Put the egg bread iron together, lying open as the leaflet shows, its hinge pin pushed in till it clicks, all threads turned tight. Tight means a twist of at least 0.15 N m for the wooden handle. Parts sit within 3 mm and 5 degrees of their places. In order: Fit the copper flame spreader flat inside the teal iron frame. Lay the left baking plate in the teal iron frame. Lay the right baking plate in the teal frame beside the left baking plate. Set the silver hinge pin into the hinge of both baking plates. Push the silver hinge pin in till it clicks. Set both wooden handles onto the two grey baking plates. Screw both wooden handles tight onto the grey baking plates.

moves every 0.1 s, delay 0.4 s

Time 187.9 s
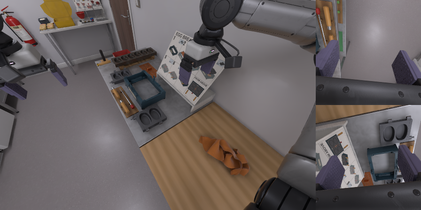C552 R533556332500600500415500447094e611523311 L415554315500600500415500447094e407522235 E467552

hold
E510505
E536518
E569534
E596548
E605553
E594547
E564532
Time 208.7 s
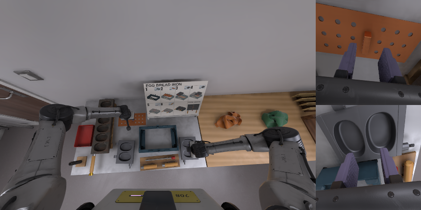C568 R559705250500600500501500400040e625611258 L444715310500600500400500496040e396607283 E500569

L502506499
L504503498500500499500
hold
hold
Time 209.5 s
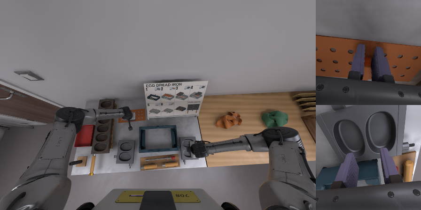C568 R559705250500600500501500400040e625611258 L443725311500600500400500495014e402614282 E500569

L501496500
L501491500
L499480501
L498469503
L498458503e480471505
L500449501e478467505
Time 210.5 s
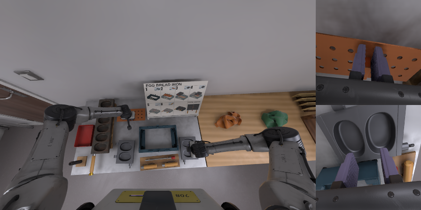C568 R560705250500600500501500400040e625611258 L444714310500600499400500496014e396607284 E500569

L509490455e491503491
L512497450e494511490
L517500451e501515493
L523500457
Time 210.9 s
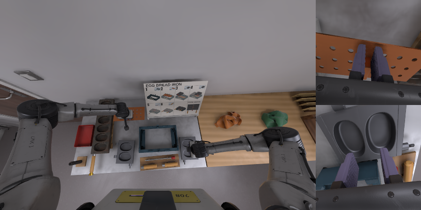C568 R559705250500600500501500400040e625611258 L445695305500600499400500496014e388595283 E500569

L533499469
L541499479
L550498488501500500500e540521516
L554498493e547520517
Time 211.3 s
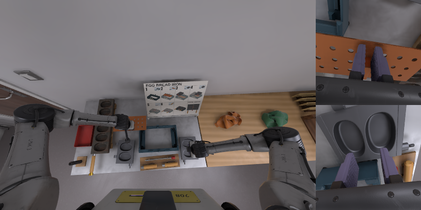C568 R559705250500600500501500400040e625611258 L450693285500600499400500495014e385599279 E500569

L557498495e550519515
L555499495e549518511
L550503495e547517507
L544508494e542517502
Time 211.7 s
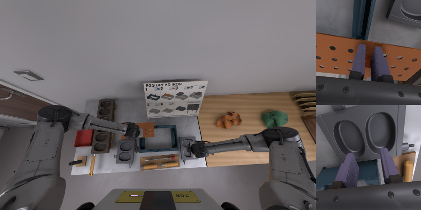C568 R559705250500600500501500400040e625611258 L467694274499600499400499495014e396608283 E500569

L532516495e534517497
L522523496e525517493
L511527497e516515491
L504526498e510513492
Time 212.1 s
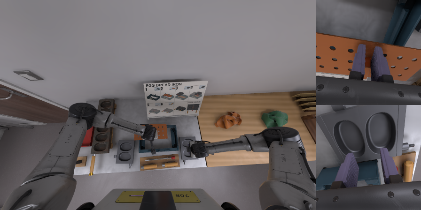C568 R560705250500600500501500400040e625611258 L488695272499600499400499495014e417616288 E500569

L500519500e505509494
L499514501e503505496
L501503502e502502498
hold
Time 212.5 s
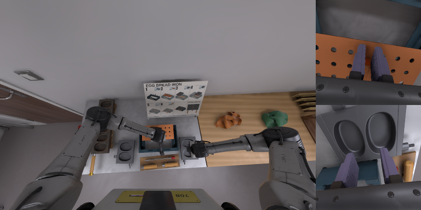C568 R560705250500600500501500400040e625611258 L501705269499600500400499495014e429623285 E500569

hold
hold
L500497502501500500500
L500498501
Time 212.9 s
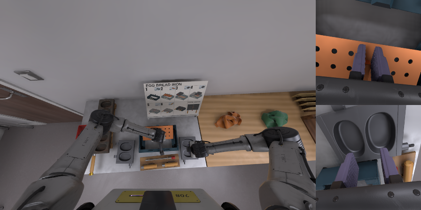C568 R559705250500600500501500400040e625611258 L501712269500600499400500495014e431626283 E500569

L500499499500500500500
L500499497499500500500
L500501496499500500500
L500502496499500500500
L500504497498500500500
L500504498497500500500
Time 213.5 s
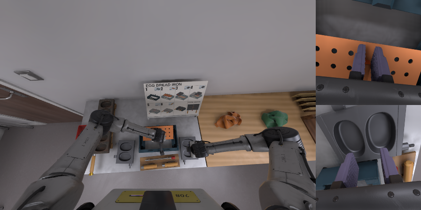C568 R559705250500600500501500400040e625611258 L501711269500600498400500495014e430626283 E500569

L500503499
L500503500499500500500
hold
hold
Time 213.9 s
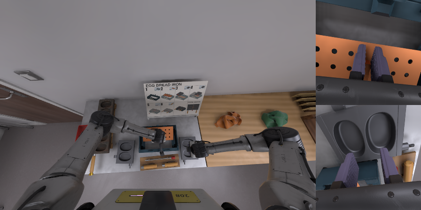C568 R559705250500600500501500400040e625611258 L501713267500600496400500495014e431627282 E500569

L500499500500500500500
hold
hold
hold
L501500501500500500516
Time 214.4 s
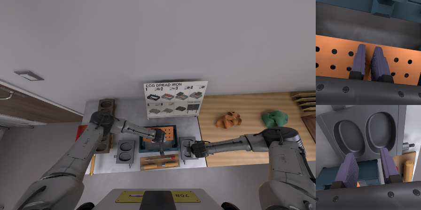C568 R559705250500600500501500400040e625611258 L501713267500600495400500495014e431628281 E500569

hold
hold
hold
hold
R500500500 L499500499
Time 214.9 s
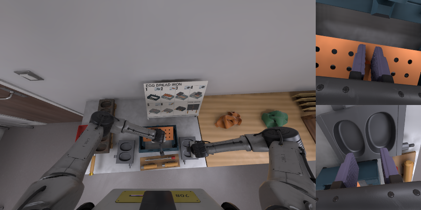C568 R559705250500600500501500400040e625611258 L501713267500600495400500495014e431628281 E500569

hold
hold
L500500500
hold
hold
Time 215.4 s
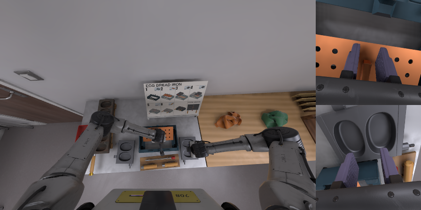C568 R559705250500600500501500400040e625611258 L501713267500600495400500495030e431628281 E500569

L500501501501500500500
L500502502
L500501504503500500500
L500499506506500500500
L499497507508500501500
L499496508508500501500
L500496509509500500500
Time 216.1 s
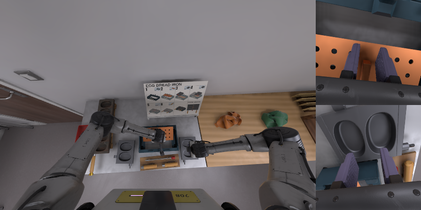C568 R560705250500600500501500400040e625611258 L501714267500600496400500495030e431628281 E500569

L500497509509500500500
L500497507508500501500
L500497506507500501470
L500498504505500500500e502497502
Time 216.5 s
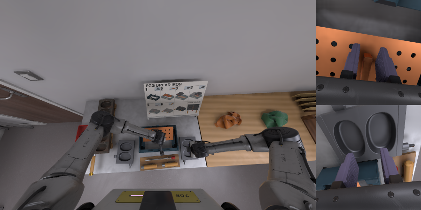C568 R560705250500600500501500400040e625611258 L501712271499600508400500495030e431628281 E500569

L500499503503500500500
L500499502
hold
hold
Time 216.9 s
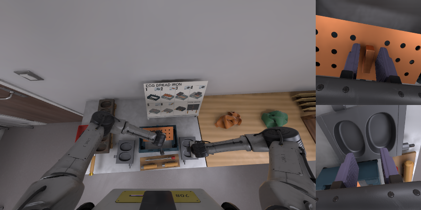C568 R560705250500600500501500400040e625611258 L501711274499598519400500495030e431628281 E500569

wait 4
L500499499
L500498498499500500500
L500496496496500500500
L500494495494500500500
L501494495491500499500
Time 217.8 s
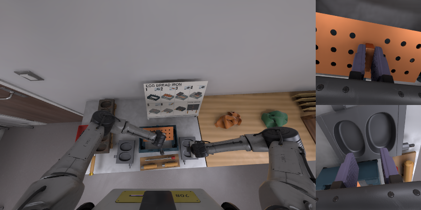C568 R560705250500600500501500400040e625611258 L501711274499598521400500495014e432627282 E500569

L501496493489500499500
L500495494487500499500
L500496495486500499500
L500498496486500499500e500496504
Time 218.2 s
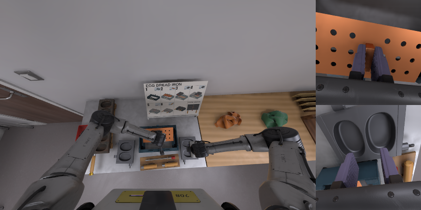C568 R560705250500600500501500400040e625611258 L501711273499599515400500495014e431627282 E500569

L501499496486500499500
L501499498487500499500
L500499499489500500500
L499499499492500500500
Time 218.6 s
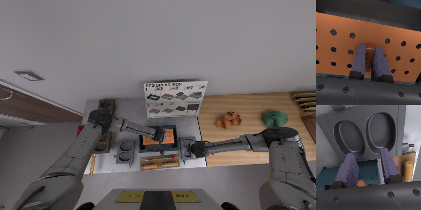C568 R560705250500600500501500400040e625611258 L501710270500600495400500495014e429626283 E500569

L500498499495500500500
hold
hold
L500500501
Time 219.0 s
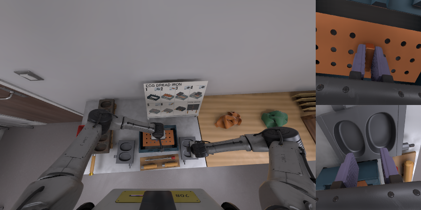C568 R559705250500600500501500400040e625611258 L501710268501597476400500495014e430625283 E500569

L500501501
L500503500
L500505500
L500507500
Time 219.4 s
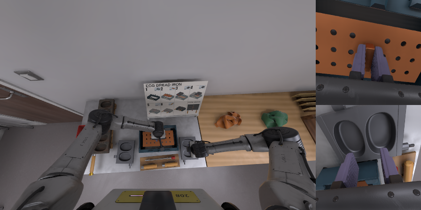C568 R560705250500600500501500400040e625611258 L501710268501596472400500495014e430626283 E500569

L500507501
L500506501
L500504501
L501502500
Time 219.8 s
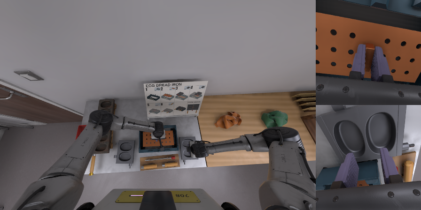C568 R560705250500600500501500400040e625611258 L501713268501596472400500495014e430627282 E500569

L501501500
hold
hold
L500498500
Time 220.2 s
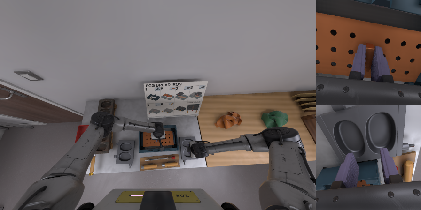C568 R560705250500600500501500400040e625611258 L501716268501596472400499495014e431628281 E500569

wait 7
R501505501 L500500500500500500521
R501511502
R501520502
R502527502
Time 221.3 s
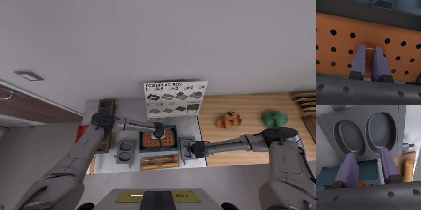C568 R560705250500600500501500400040e625611258 L501717268501596472400500495014e431629281 E500569

R502531502
R502530502500499500500
R501524501 L499497501
R500517501500500500460 L499492501
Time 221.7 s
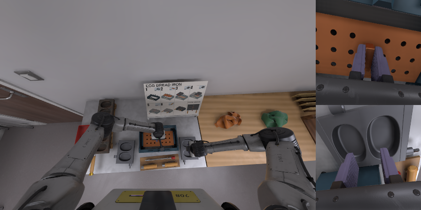C568 R560712251500600500501500400040e624614258 L501717268501596472400500495018e431629281 E500569

R500509501 L500481501
R500505500 L499470500500501500500
L495463499500504500500
L488462496501508499500e483478514
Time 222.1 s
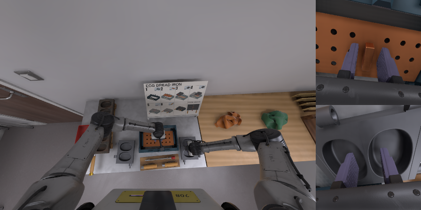C568 R561723251500600500502500400040e619620258 L501716268501596472400500495035e431629281 E500569

L477470492502515498500
L465480488503522497500
L455491483503529496500
L448498482504534495500e467481500
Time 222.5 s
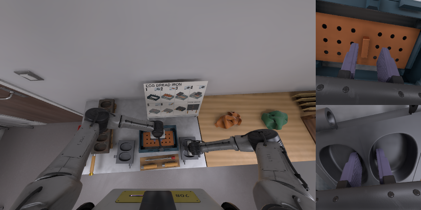C568 R561726252500600500501500400024e618621257 L500703267500596472400500499035e427624284 E500569

L445502480505537495500e466482497
L446502481505537495505e458491485
L447503481505536495500e450500472
L448505481505536496500e447502464
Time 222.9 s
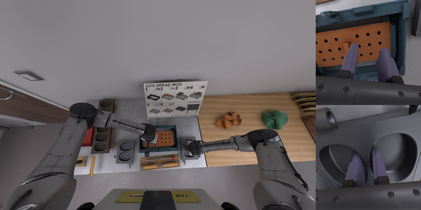C568 R561725252500600500502500400017e618621257 L484695262497597478406505535035e415615287 E500569

L451510482505537496500e450503458
L455515484505536495500e456501457
L462519487505532495500e465501461
L470519490505528496500e474502466
